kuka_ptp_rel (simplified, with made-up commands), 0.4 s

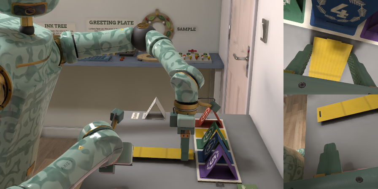R joints 58 59 -49 135 -102 62 -51, 423 -85 761, -2 82 -57, 100 2 -1, 0. L joints 122 19 -112 87 -104 85 41, 602 80 719, -1 0 -100, 2 -100 0, 68. Torso joints 99. Base. Camera 583 -962 1200, -10 95 -29, 99 10 0

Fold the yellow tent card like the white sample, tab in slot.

R: PTP_REL {A1 0.05, A2 -0.06, A3 -0.04, A4 0.03, A5 -0.11, A6 0.04, A7 0.11}
R: GRIP(0.1)
L: PTP_REL {A1 -2.04, A2 -9.26, A3 1.11, A4 -7.94, A5 -1.29, A6 -0.88, A7 2.34}
L: GRIP(64.2)
